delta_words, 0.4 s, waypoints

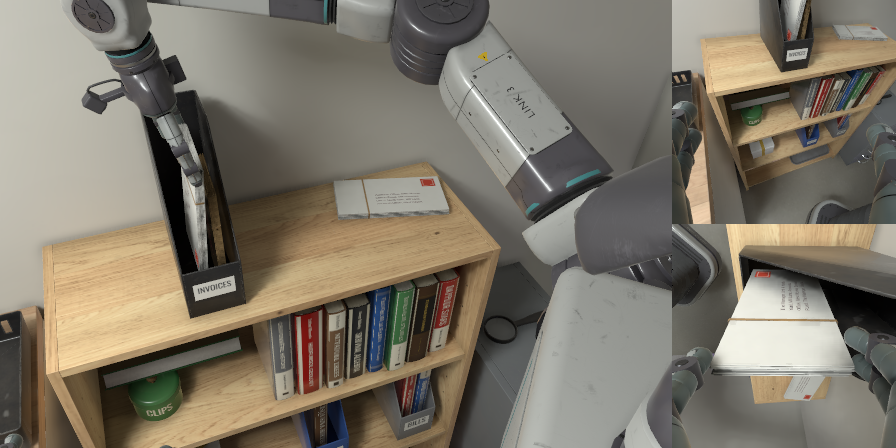R -211 480 715, 18 97 17, -42 -8 90, 106, tips 0 -66 145, 12 54 147, -12 62 146. L -235 561 296, 4 47 88, 100 -3 -2, 126, tips 0 75 145, 12 -74 147, -12 -74 147. Camera 1822, 1 65 76, 100 -1 0

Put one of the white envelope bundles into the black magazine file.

R left 2 down 53 away 20 tipnear 5 tipright 2 close 15t500505501i500499500m500493501 L right 0 tipaway 0
